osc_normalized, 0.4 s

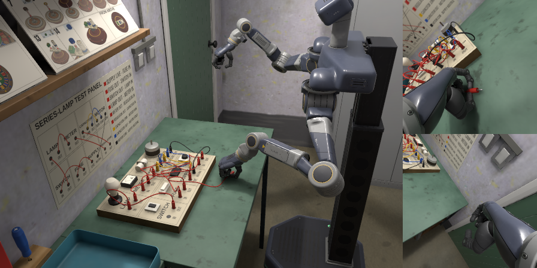R 554 -264 270, 1 0 -100, 90 43 1, 10, tips 17 29 106, 17 65 108, 6 44 74, -10 40 66, -22 39 59. L 396 273 -6, 0 0 -100, -100 5 0, 0, tips 17 -37 104, 26 -55 106, 6 -43 71, -10 -40 63, -21 -39 57. Base. Camera 122 1402 874, 28 -82 -50, -95 -30 -5

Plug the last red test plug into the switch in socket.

[-0.001, -0.002, 0.000, 0.000, 0.000, 0.000, 0.79, 0.000, 0.000, 0.000, 0.000, 0.000, 0.000, 0.000, 0.000, 0.000, 0.000, 0.000, 0.000, 0.000, 0.000, 0.000, 0.001, 0.007, 0.077, 0.000, 0.000, 0.000, 1.00, 0.000, -0.012, -0.004, -0.002, 0.012, -0.007, 0.000, -0.001, -0.025, 0.001, 0.000, -0.024, -0.002, -0.002, -0.014, 0.000, 0.000, 0.000]
